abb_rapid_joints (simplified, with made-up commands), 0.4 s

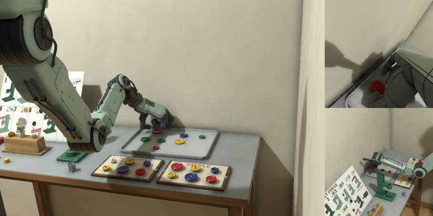R joints -29 32 75 -35 -87 81, 726 233 18, 19 15 -97, 62 -78 1, 29, tips 22 23 129, 22 89 131, 8 52 89, -13 48 79. Torso joints 586. Base. Camera -280 -696 568, 71 63 -32, 64 -76 -7
MoveAbsJ [-29.1,31.8,74.7,-34.5,-86.5,81.0], v10, fine, tool0;
g_MoveTo 28.6;
Set_thumb [22.4,23.1,128.9];
Set_index [22.1,89.3,130.7];
Set_middle [8.2,52.3,89.3];
Set_ring [-13.3,48.5,79.4];
Set_torso [585.9];
Set_base [0.0,0.0,0.0];

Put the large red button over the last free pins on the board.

MoveAbsJ [-29.2,31.6,73.3,-34.6,-85.2,82.1], v30, fine, tool0;
g_MoveTo 28.5;
Set_thumb [22.4,23.8,128.9];
Set_index [22.1,89.3,130.6];
Set_middle [8.2,52.3,88.8];
Set_ring [-13.3,48.2,79.1];
Set_base [0.1,0.0,0.0];
